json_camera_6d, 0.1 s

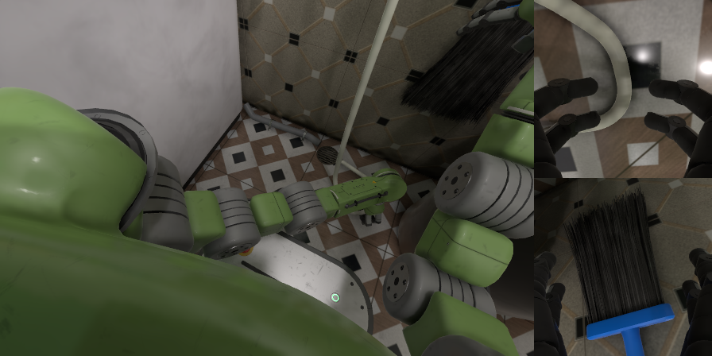R 460 -260 421, 24 -6 97, -72 -68 13, 126, tips 18 -74 147, 18 74 147, -18 74 147, -18 -74 147. L 374 126 842, 12 42 90, 18 88 -44, 44, tips 18 30 130, 18 -30 131, -18 -30 131, -18 30 131. Camera 847, 0 -45 -89
{"right": {"position": [0.460, -0.260, 0.421], "rotation": [-0.653, 0.728, 0.208, -0.719, -0.683, 0.131], "gripper": 0.126, "thumb": [0.018, -0.074, 0.147], "index": [0.018, 0.074, 0.147], "middle": [-0.018, 0.074, 0.147], "ring": [-0.018, -0.074, 0.147]}, "left": {"position": [0.374, 0.126, 0.842], "rotation": [0.977, -0.212, -0.030, 0.178, 0.881, -0.438], "gripper": 0.044, "thumb": [0.018, 0.030, 0.130], "index": [0.018, -0.030, 0.131], "middle": [-0.018, -0.030, 0.131], "ring": [-0.018, 0.030, 0.131]}}

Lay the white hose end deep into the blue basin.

{"right": {"position": [0.460, -0.260, 0.421], "rotation": [-0.653, 0.728, 0.207, -0.719, -0.682, 0.131], "gripper": 0.126, "thumb": [0.018, -0.074, 0.147], "index": [0.018, 0.074, 0.147], "middle": [-0.018, 0.074, 0.147], "ring": [-0.018, -0.074, 0.147]}, "left": {"position": [0.376, 0.135, 0.859], "rotation": [0.976, -0.215, -0.035, 0.178, 0.880, -0.440], "gripper": 0.044, "thumb": [0.018, 0.030, 0.130], "index": [0.018, -0.030, 0.130], "middle": [-0.018, -0.030, 0.130], "ring": [-0.018, 0.030, 0.130]}}
